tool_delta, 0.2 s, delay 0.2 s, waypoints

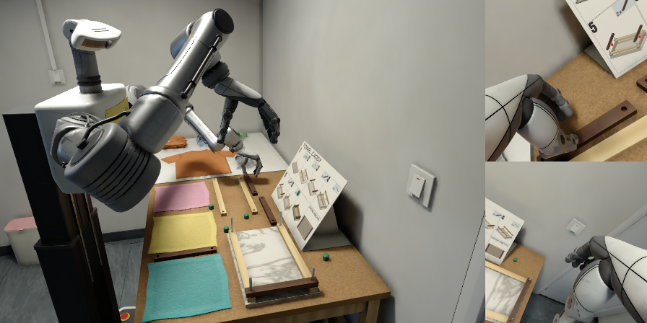R 3 256 753, 0 100 0, 100 0 4, 104, tips 9 -10 133, 25 112 135, 7 113 135, -11 113 131. L 25 705 1502, -1 100 -1, -98 -1 -19, 30, tips 15 -28 134, 25 -74 135, 6 -74 135, -11 -75 131. Base. Camera 771, -1 39 92, 100 2 0

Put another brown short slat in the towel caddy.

R499500500500500500500 L501500528501499501499t501500500i500500500m501500500r500499500 B500500500
